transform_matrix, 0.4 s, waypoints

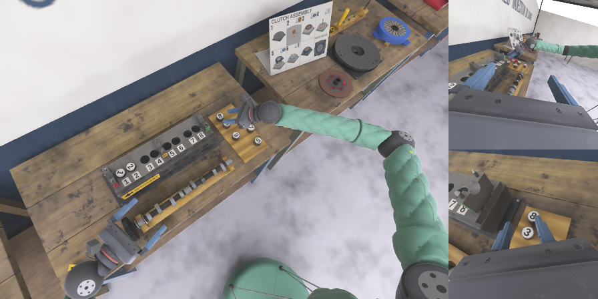R 865 -279 101, 65 41 -64, 53 -84 0, 47. L 653 197 275, 24 -97 -7, -97 -25 3, 110. Base. Camera 481 118 983, 28 -30 -91, -59 -80 8
right matrix: 0.543 0.535 0.648 0.865 0.345 -0.845 0.409 -0.279 0.766 0.002 -0.643 0.101; gripper: 0.047
left matrix: 0.044 -0.969 0.244 0.653 -0.061 -0.247 -0.967 0.197 0.997 0.028 -0.070 0.275; gripper: 0.110
base: 0.000 0.000 0.000

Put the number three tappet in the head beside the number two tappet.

right matrix: 0.543 0.532 0.650 0.865 0.344 -0.847 0.406 -0.279 0.766 0.003 -0.643 0.045
left matrix: 0.044 -0.969 0.244 0.653 -0.060 -0.247 -0.967 0.197 0.997 0.028 -0.069 0.275
